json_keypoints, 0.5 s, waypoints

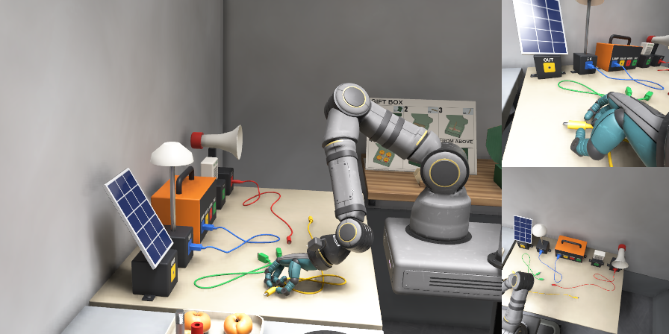R 429 196 4, 47 43 -77, 67 -74 0, 10, tips 15 24 91, 14 55 92, 6 37 63. Base. Camera 320 1362 579, 13 -96 -25, -99 -14 1
{"arm": {"points": [372.3, 145.2, 96.4, 419.1, 207.4, 3.8, 439.1, 185.4, 3.9], "thumb": [14.5, 23.7, 90.6], "index": [14.4, 55.2, 91.8], "middle": [5.6, 36.9, 62.5]}, "base": [0.0, 0.0, 0.000]}

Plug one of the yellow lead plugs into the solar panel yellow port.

{"arm": {"points": [383.3, 123.2, 97.4, 413.8, 195.5, 5.5, 438.4, 179.2, 5.6], "thumb": [14.4, 23.5, 90.6], "index": [14.3, 55.8, 91.0], "middle": [5.7, 37.0, 62.4]}, "base": [-0.1, -0.1, 0.000]}
